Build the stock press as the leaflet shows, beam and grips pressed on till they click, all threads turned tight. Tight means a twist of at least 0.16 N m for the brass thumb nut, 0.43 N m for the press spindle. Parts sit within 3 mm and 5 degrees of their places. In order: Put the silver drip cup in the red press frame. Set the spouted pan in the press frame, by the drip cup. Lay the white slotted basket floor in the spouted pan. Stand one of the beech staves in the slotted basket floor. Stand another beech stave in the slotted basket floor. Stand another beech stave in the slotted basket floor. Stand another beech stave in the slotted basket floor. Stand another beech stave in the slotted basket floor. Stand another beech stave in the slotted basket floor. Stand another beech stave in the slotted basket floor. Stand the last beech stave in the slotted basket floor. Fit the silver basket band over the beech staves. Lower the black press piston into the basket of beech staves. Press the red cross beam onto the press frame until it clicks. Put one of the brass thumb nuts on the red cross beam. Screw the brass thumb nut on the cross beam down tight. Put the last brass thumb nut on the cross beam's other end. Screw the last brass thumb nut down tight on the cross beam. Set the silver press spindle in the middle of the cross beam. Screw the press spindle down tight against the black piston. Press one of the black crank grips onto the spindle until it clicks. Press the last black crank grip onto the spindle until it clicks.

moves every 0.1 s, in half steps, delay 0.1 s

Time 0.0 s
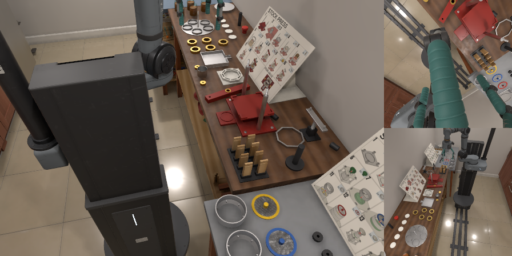C546 R509608480500600500597500523128e475539432

hold
B503500496
B512500484
B525499468
B537500453
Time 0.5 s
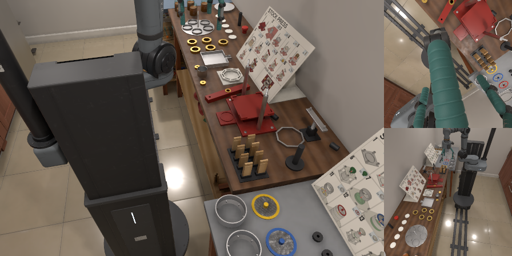C546 R511608480500600500598500520128e475539434

B547502442
B553503434
B556505430
B555509429
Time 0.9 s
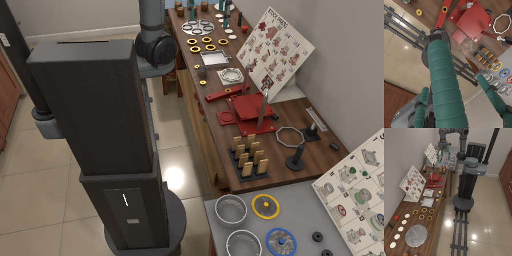C546 R519608487500600500600500502128e476539446

B550511434
B543512442
B534511453
B524509467
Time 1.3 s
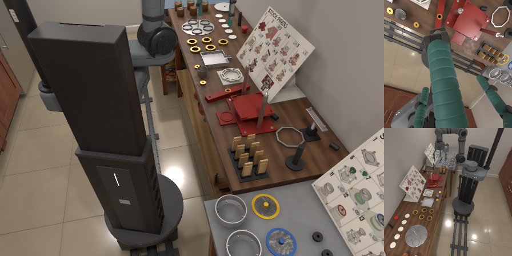C546 R526608491500600500599500483128e476539459

B512505484
hold
hold
hold
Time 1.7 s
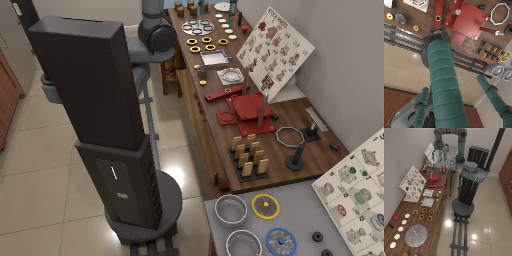C546 R527608492500600500598500479128e476539464

hold
hold
hold
hold
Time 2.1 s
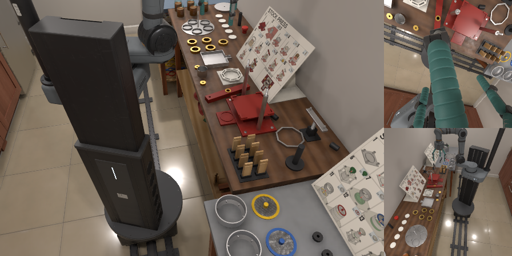C546 R527608492500600500598500479128e476539463

R500502500
R500510500e500510500
R500524500e500524500
R500538500e500536500
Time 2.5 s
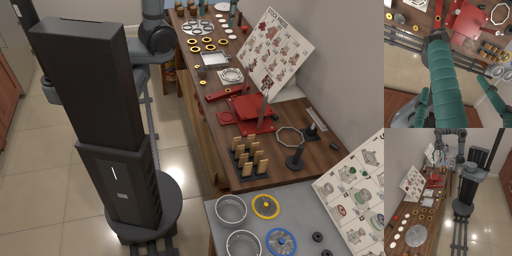C546 R527610492500600500598500479128e476539463

R500548500e500540500
R500550500e500542500
R500546500e500542500
R500540500e500542500
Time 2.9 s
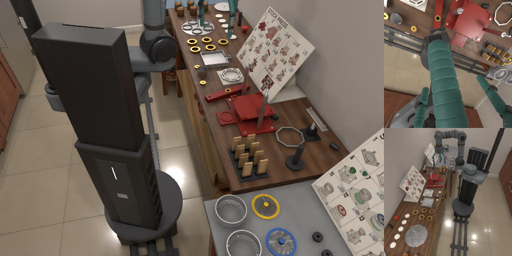C546 R527620492500600500598500479128e476548463

R500540500e498542499
R500540500e500542500
R500542500e500542500
R500540500e500542500
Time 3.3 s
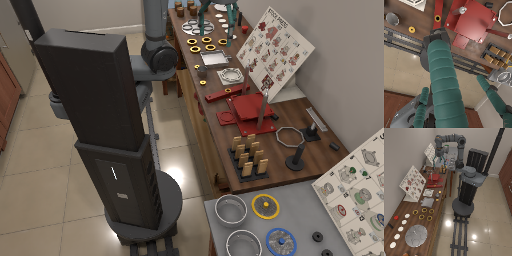C546 R527629492500600500598500479128e476557463

R500530500e500542500
R500516500e500528500
hold
R500500500
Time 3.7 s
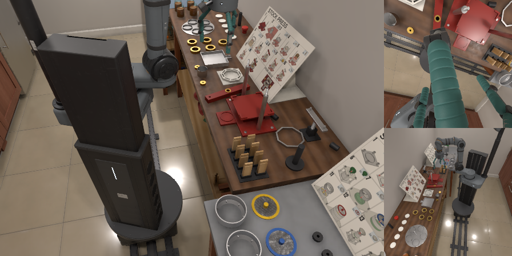C546 R527635492500600500598500479128e476565463

hold
hold
R498510509500498500460
R495522522500496500460
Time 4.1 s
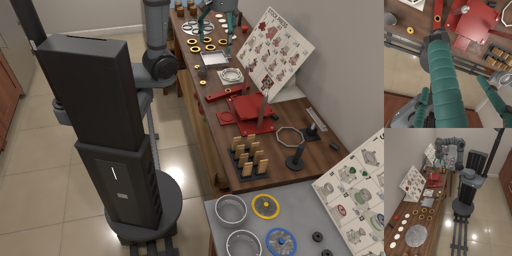C546 R527635492500600500598500479128e476565463

R490540541500492500460
R485556558500488500460
R482566571500486500460
R482572578500484500463
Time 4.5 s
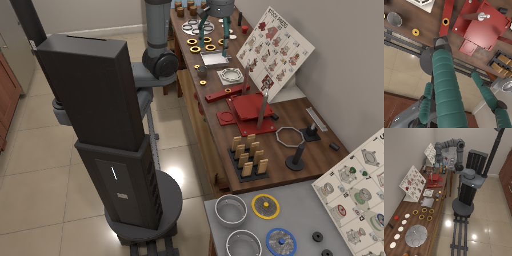C546 R525644502500600500599500486102e477565467

R480574580501482498500
R479576581503482500500
R479576581503484500500
R480576580501484498500
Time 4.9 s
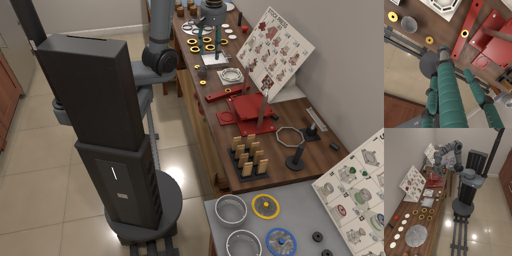C546 R520661519499600499600501498070e481566478

R480576580501484498500
R480576580503484500500
R483578577503484500500
R484578575503484500500
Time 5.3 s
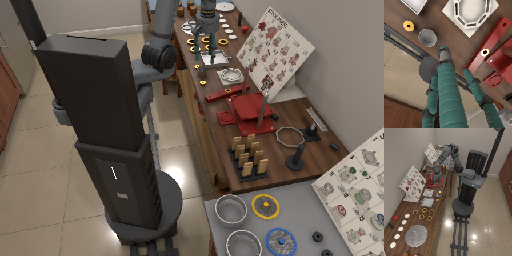C546 R516677536499600499599501510070e487570495

R484576570503486500500
R485570558501488498500
R491554536501492498500
R499534517
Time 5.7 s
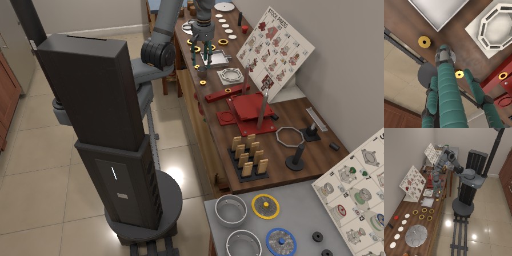C546 R513693549499600499598501520070e491577512

R502516504503498500500
hold
hold
hold
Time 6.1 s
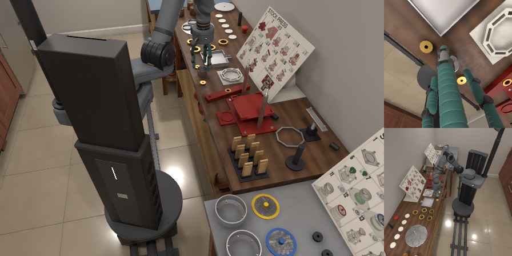C546 R513696550500600500598500521070e492580515

R500508500
R500516500
R500528500
R500536497
R500532497501500498500
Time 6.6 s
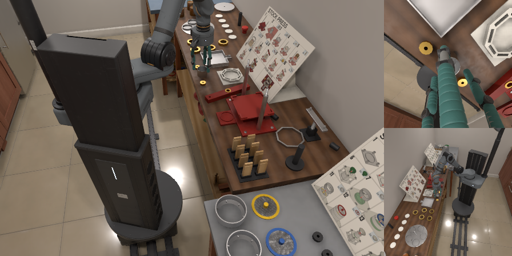C546 R513700550500600500598500521070e493581517

R498520499
R500510500
hold
hold
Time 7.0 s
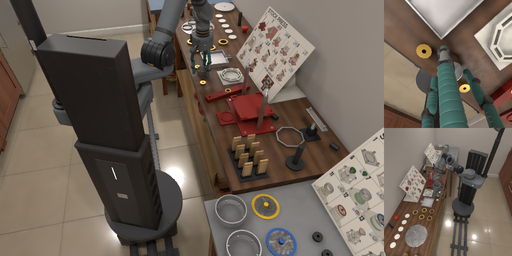C546 R512705550500600500598500521070e495584519

R500498500500500500476
hold
hold
hold
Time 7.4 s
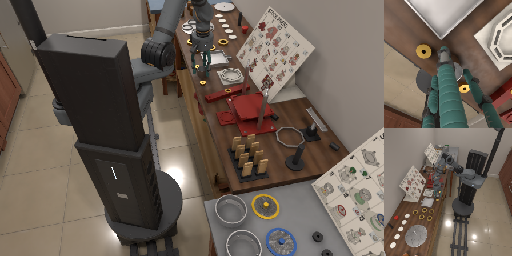C546 R513705550500600500598500521062e495584519

hold
hold
hold
R500500500500500500495
R500498500
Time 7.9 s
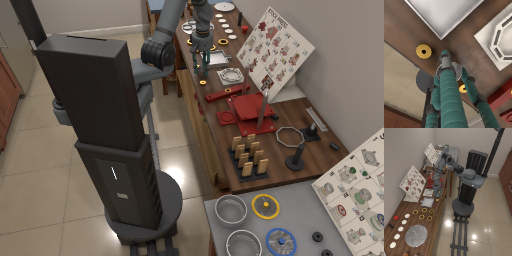C546 R513705550500600500598500521049e495584519

R501488498
R501476493
R504462470
R506454443
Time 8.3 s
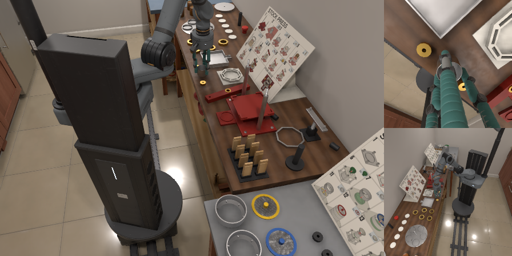C546 R513702549500600500598500521049e494582517

R509462417
R511476402
R512488395
R513494394
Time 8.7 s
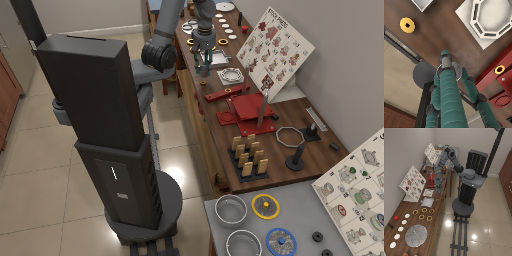C546 R515694533501600501598499521049e493575503

R514498392
R516500393
R519500393
R523500394
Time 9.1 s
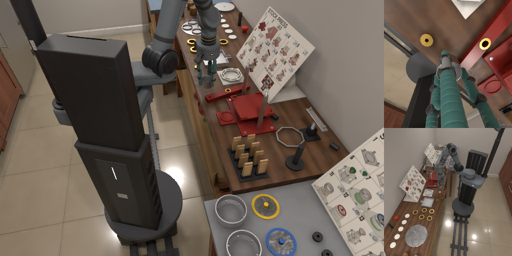C546 R518694510500600501598499521049e494571487

R527500395e513500425
R535500399
R545500402
R554502410
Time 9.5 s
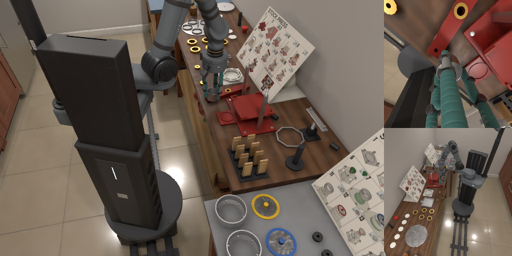C546 R524694488500600501598500521049e496570471

R555510421
R549516434
R532520459
R514522483
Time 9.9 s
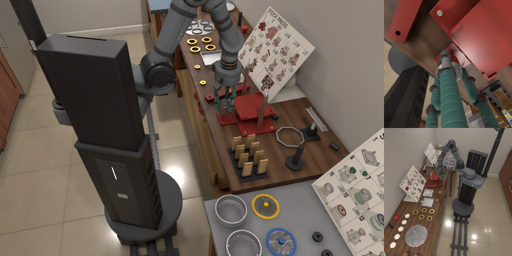C546 R535696470499600501598500521049e503573460

R504514498
hold
hold
hold
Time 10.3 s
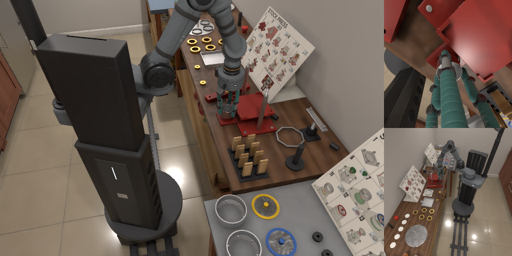C546 R537699468500600500598500521049e506575459

R500506500
R503510500499500502500
R503510500
R502510501
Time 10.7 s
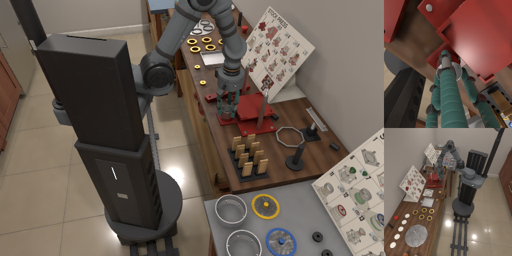C546 R537700468500600500598500521049e508576460

R499508502
R500506500
R500504500
hold
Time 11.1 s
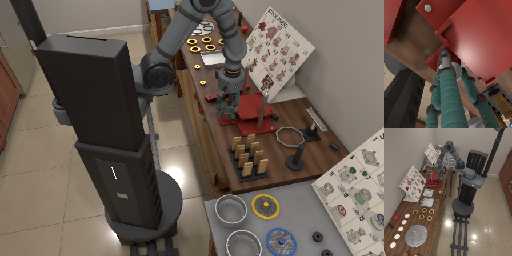C546 R537702468500600500598501521049e509577460

hold
R500502500500500500510
hold
hold
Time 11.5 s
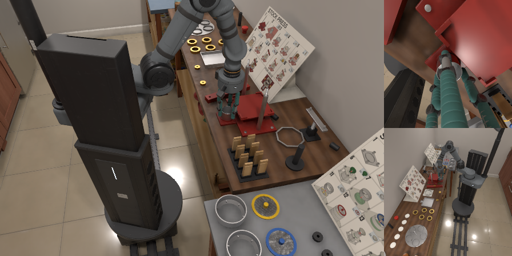C546 R537702468500600500598500521050e509577460

hold
R500492500
R500480500
R500466503
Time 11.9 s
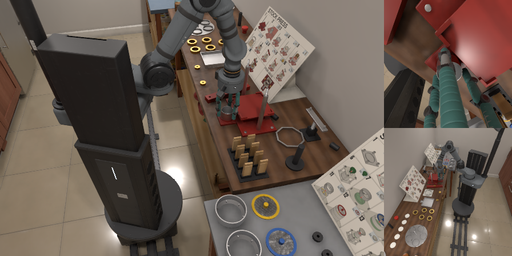C546 R537701468500600500598500521059e509577460

R499454504499498502500
R495452525499494502500
R488460555500486500500
R482472584502478501463
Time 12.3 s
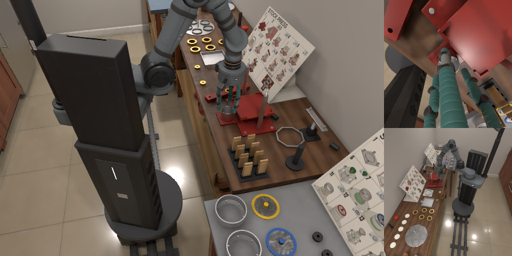C546 R537692470500600500597500523059e502572460

R479484600502474501500
R479494607500472500500
R477500609500472500500
R477502609500472500500
